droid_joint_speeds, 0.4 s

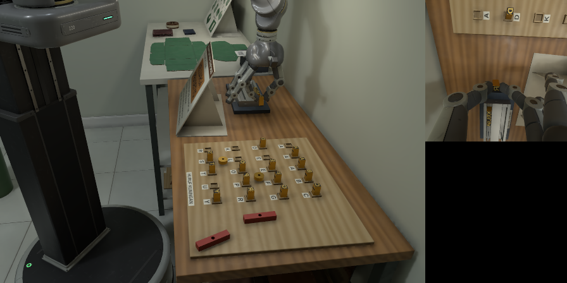R joints -58 59 -30 93 30 46 143, 526 345 926, 0 -1 -100, -85 -53 1, 9, tips 0 -17 176, 30 106 171, 0 15 178, -30 100 175. Torso joints 934. Base. Camera 842 -622 1372, -38 76 -53, 89 45 0

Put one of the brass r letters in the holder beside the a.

[-0.38, 0.11, -0.06, -0.23, -0.04, 0.16, 0.40, 1.00, 0.000, 0.000, 0.000, 0.000, 0.000, 0.000, 0.000, 0.000, 0.000, 0.000, 0.000, 0.000, 0.000, 0.000, 0.000, 0.000]
